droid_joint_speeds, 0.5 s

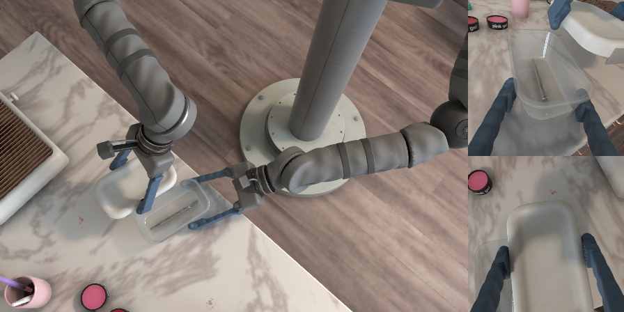R joints 72 58 -83 106 -164 104 61, 585 -394 898, 37 -34 -87, -68 -74 0, 100. L joints 53 3 -85 70 -147 16 15, 578 -268 822, 40 -83 -39, -90 -44 1, 82. Camera 794 -124 1818, -33 -7 -94, -23 97 1

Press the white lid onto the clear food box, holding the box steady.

[0.28, -0.32, -0.37, -0.17, 0.16, -0.07, 0.27, 0.27, 0.00, 0.00, 0.00, 0.00, 0.00, 0.00, 0.00, 0.40]
